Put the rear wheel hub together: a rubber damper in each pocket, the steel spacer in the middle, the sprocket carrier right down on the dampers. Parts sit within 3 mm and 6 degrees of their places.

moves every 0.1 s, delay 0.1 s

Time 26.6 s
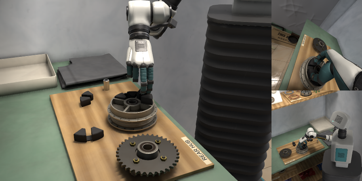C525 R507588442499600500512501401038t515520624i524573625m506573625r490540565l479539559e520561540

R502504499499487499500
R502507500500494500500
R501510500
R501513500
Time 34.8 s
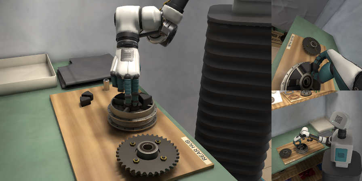C525 R497589425500600500497500400026t515525624i523566625m506566625r490543556l478541551e526565519

R502506500
R501505500
R502503500
R501501501
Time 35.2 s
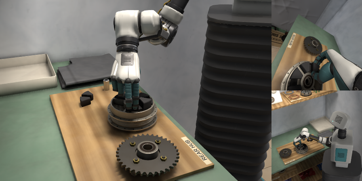C525 R498592425500600500498500400026t515525624i523566625m506566625r490543556l478541551e527565519

hold
hold
R501499500
hold
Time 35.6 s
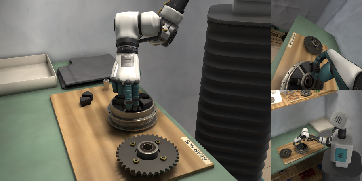C525 R498593425500600500498500400026t515525624i523566625m506566625r490543556l478541551e527565520

Rt501514497i500493498m500493498
Rt501500500i500500501m500499500
Rt500498500i500502500m500502500
Rt500496500i499504500m500504500
hold
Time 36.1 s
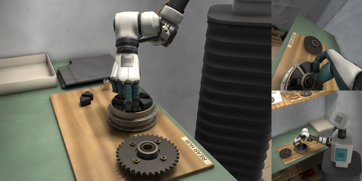C525 R497593425500600500498500400030t515523624i524568626m507568625r490543556l478541551e527565519

hold
Rt500500499i500501500m500502500r500499502l500499501
Rt500501500i501501500r500497503l500498505
Rr500498506
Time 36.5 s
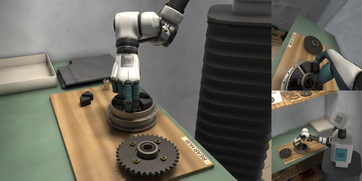C525 R497593425500600500498500400035t515521624i523571625m507571625r490542557l478541551e527565520

R501496500r500499504
R501492500r500500503
R501486500r500500502l501500502
R502484501500502500500r500500502
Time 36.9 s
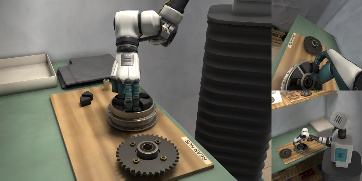C525 R497592425500600500498500400035t515521624i524572625m507572625r490540562l478539556e527565519

R502486501500507500500r500500502
R504492501500516500500r500500502l500500502
R506496501500527500500r500500502
R507498501500535500500r500500502l500500502
